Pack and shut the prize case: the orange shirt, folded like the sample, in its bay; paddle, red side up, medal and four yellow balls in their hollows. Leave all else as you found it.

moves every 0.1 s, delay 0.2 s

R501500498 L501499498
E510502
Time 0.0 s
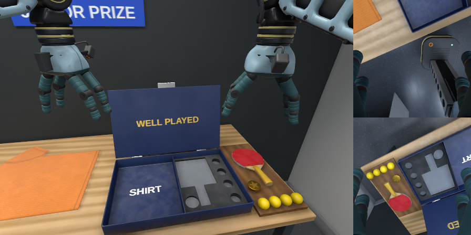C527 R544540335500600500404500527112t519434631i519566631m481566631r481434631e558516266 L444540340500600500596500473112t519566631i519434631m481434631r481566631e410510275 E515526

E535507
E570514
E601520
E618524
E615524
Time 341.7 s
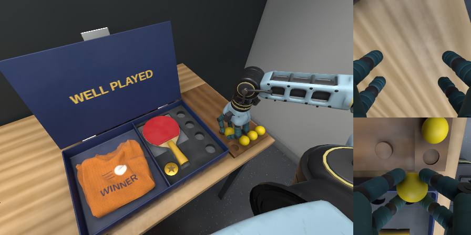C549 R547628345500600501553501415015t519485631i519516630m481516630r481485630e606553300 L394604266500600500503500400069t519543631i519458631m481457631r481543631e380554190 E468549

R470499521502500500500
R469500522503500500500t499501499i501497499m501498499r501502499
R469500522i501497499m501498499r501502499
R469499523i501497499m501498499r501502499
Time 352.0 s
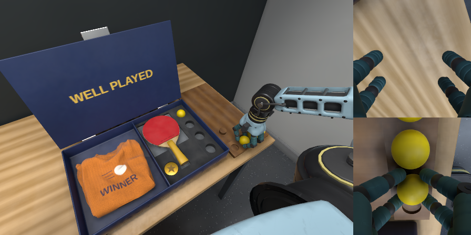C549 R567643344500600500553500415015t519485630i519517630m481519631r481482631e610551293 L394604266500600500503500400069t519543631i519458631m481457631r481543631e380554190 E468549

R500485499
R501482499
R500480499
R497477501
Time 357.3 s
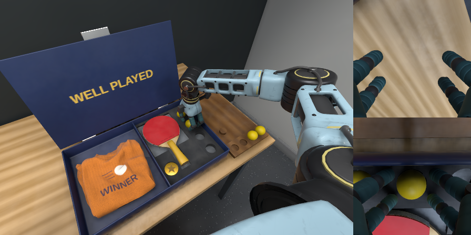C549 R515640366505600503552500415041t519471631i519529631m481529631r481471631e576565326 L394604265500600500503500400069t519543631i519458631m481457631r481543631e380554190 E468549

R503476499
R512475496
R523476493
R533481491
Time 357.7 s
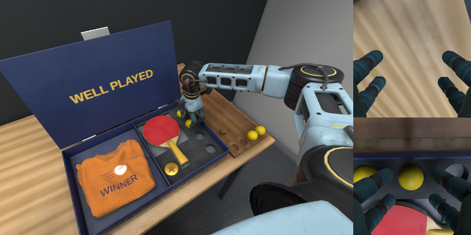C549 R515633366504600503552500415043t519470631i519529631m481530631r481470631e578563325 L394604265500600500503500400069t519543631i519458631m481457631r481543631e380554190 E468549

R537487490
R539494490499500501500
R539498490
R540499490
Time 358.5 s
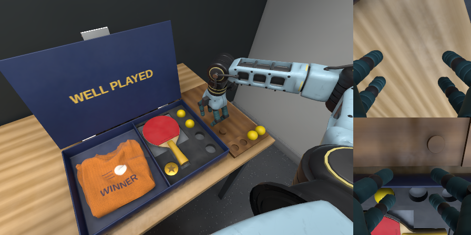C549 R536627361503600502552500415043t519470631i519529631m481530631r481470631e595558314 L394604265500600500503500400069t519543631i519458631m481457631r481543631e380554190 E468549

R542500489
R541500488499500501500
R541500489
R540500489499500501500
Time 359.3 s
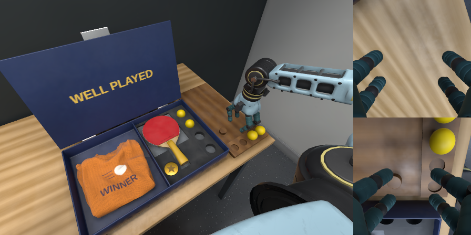C549 R562628354500600501553501415043t519470631i519529631m481530631r481470631e609551297 L394604265500600500503500400069t519543631i519458631m481457631r481543631e380554190 E468549

R533518491
R524524493
R513525496
R505524498
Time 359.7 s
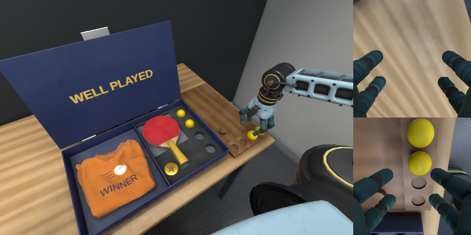C549 R574630351500600500553500415043t519470631i519530631m481530631r481470631e612550290 L394604266500600500503500400069t519543631i519458631m481457631r481543631e380554190 E468549

R501523499
R500519499
R500515498
R500509498
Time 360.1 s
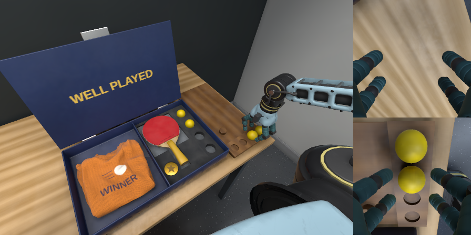C549 R577640350500600500553500415043t519470631i519530631m481530631r481470631e611550291 L394604266500600500503500400069t519543631i519458631m481457631r481543631e380554190 E468549

hold
hold
R500500499
hold
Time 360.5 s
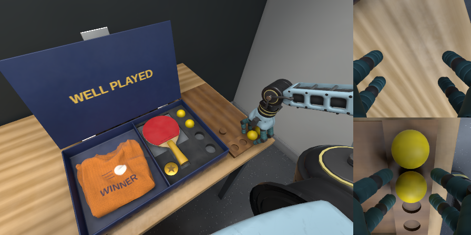C549 R577643350500600500553500415043t519470631i519530631m481530631r481470631e611550292 L394604266500600500503500400069t519543631i519458631m481457631r481543631e380554190 E468549

hold
Rt500504500i500495500m500495500r500505500
hold
Rt500504500i500495500m500495500
Rt500504500i500495500m500495500r500505500
Rt500504500i500495500m500495500
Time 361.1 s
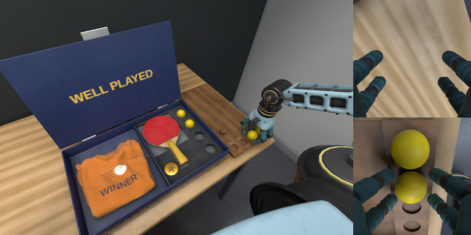C549 R577643350500600500553500415036t519473631i519526631m481526631r481474631e611551292 L394604266500600500503500400069t519543631i519458631m481457631r481543631e380554190 E468549

Rt500504500i500495500m500495500r500504500
Rt500504500i500495500m500495500r500504500
Rt500504500i500495500m500495500r500504500
Rt500504500i500495500m500495500r500504500
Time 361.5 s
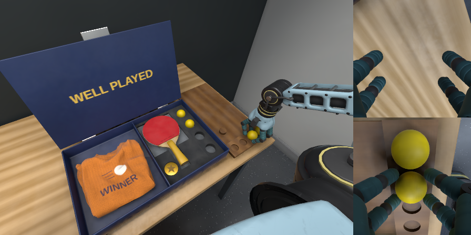C549 R577643350500600500553500415026t519478631i519520631m481521631r481478631e611551292 L394604266500600500503500400069t519543631i519458631m481457631r481543631e380554190 E468549

Rt500501500i500498499m500498499r500502499
Rt500503499i500494498m500493498r500506498
hold
Rm500494498
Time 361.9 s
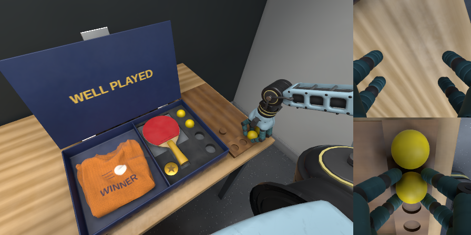C549 R577643350500600500553500415021t519480631i519518631m481518631r481480631e611551292 L394604266500600500503500400069t519543631i519458631m481457631r481543631e380554190 E468549

hold
Rm500496498
hold
hold
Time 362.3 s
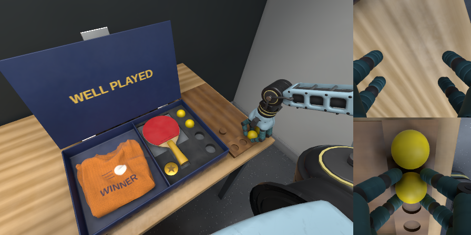C549 R577643350500600500553500415020t519481631i519517631m481517631r481481631e611551292 L394604266500600500503500400069t519543631i519458631m481457631r481543631e380554190 E468549

R500496499
R500493499
R500489499
R500486499m500497499
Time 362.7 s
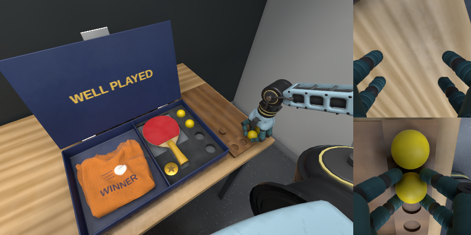C549 R577642350500600500553500415019t519481631i519517631m481516630r481482630e611550292 L394604266500600500503500400069t519543631i519458631m481457631r481543631e380554190 E468549

R500482499
R500480499
R498478499
R494476499
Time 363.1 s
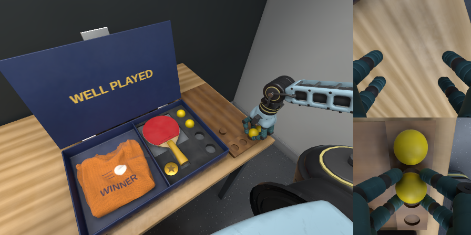C549 R577638350500600500553500415019t519481630i519516631m481516630r481482630e612549290 L394604266500600500503500400069t519543631i519458631m481457631r481543631e380554190 E468549

R486476500
R479478500
R473484500
R471490499
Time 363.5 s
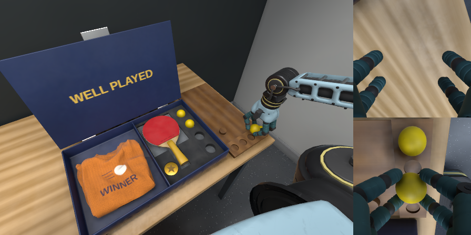C549 R575631350500600500553500415019t519481630i519516631m481516630r481482630e612549289 L394604266500600500503500400069t519543631i519458631m481457631r481543631e379554190 E468549

R470495499500500499500
R470498499
R469499500
R468499499
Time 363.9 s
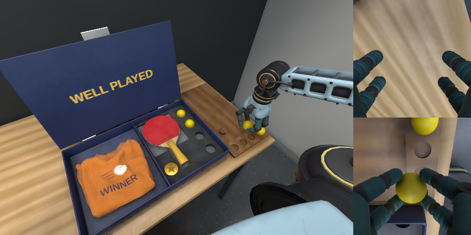C549 R565627351501600500553500415019t519481630i519516631m481516630r481482630e610550294 L394604266500600500503500400069t519543631i519458631m481457631r481543631e380554190 E468549

R468499499501500499500
R467499499
R466499499
R466500499501500500500
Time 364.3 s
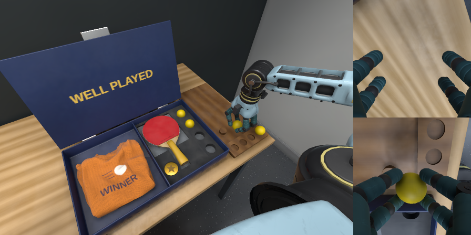C549 R555627351502600501552500415019t519481630i519516631m481516630r481482630e607552300 L394604265500600500503500400069t519543631i519458631m481457631r481543631e380554190 E468549

R466500499501500499500m500497500
R466499499
R467499500
R468499500501500500500
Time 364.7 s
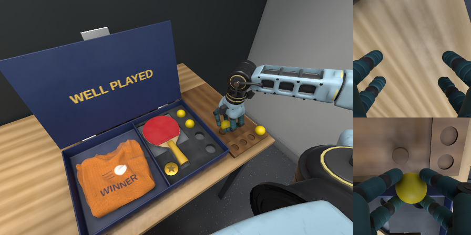C549 R544627351503600501552500415018t519481630i519516631m481516630r481482630e602555307 L394604265500600500503500400069t519543631i519458631m481457631r481543631e380554190 E468549

R470500500501500500500
R471500499501500499500
R472505499e478506520
R472510499
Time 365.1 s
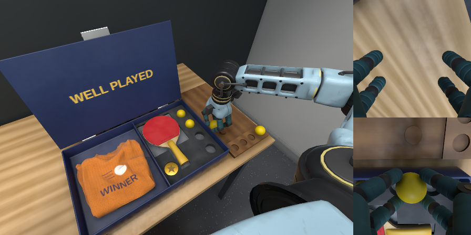C549 R535627351504600502552500415018t519481630i519516631m481516631r481482630e598557311 L394604265500600500503500400069t519543631i519458631m481457631r481543631e380554190 E468549

R477517499
R484521499
R492522499
R497522499
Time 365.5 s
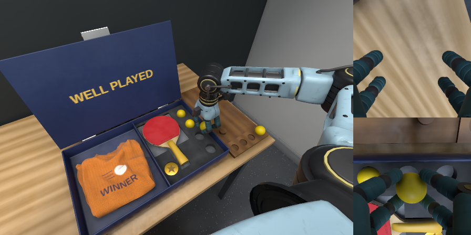C549 R526631351505600502552499415018t519481630i519516631m481516631r481482630e590560318 L394604265500600500503500400069t519543631i519458631m481457631r481543631e380554190 E468549

R499520499
R500518499
R500514499
R501511499
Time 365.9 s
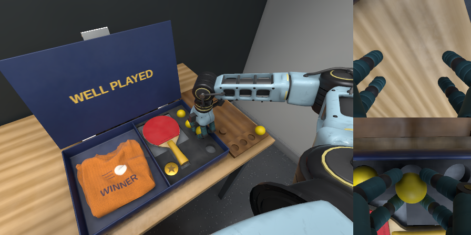C549 R524638351505600502552499415018t519482630i519516631m481516631r481482630e588562319 L394604265500600500503500400069t519543631i519458631m481457631r481543631e380554190 E468549

hold
hold
R500501499
hold
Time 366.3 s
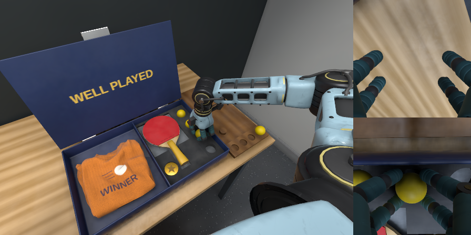C549 R524642351504600502552500415018t519482630i519516631m481516631r481482630e588563319 L394604265500600500503500400069t519543631i519458631m481457631r481543631e380554190 E468549

R500500499
hold
Ri500498499m500499499r500502499
Rt500501500i500501500m500501500r500501500
Rt500498500i500502500m500502500r500498500
Rt500495500i500504500m500504500r500495500
Rt500492500i500508500m500509500r500492500
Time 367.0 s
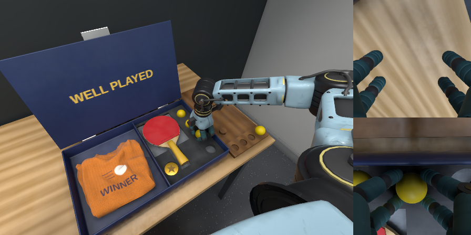C549 R524642351504600502552500415020t519482630i519518631m481517631r481482630e588563319 L394604265500600500503500400069t519543631i519458631m481457631r481543631e380554190 E468549

Ri500508500m500509500
Rt500497500i500505500m500506500r500497500
Rm500502500
hold
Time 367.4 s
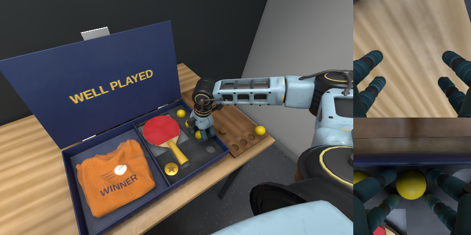C549 R524642351504600502552500415035t519474631i519525631m481526631r481474630e588563319 L394604265500600500503500400069t519543631i519458631m481457631r481543631e380554190 E468549

hold
hold
hold
hold
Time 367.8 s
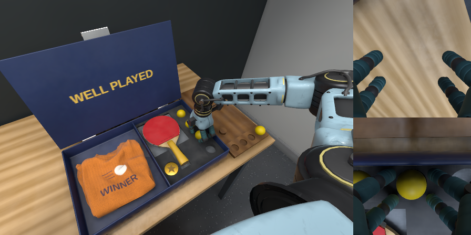C549 R524642351504600502552500415036t519474631i519526631m481526631r481474630e588563319 L394604265500600500503500400069t519543631i519458631m481457631r481543631e380554190 E468549

hold
hold
hold
hold
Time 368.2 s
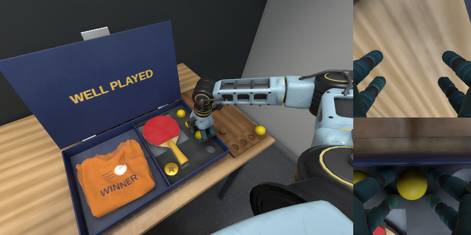C549 R524642351504600502552500415036t519474631i519526631m481526631r481474630e588563319 L394604265500600500503500400069t519543631i519458631m481457631r481543631e380554190 E468549

hold
R501495499t500497500i500504500m500503500r500496500
R501491499
R500485499m500503500
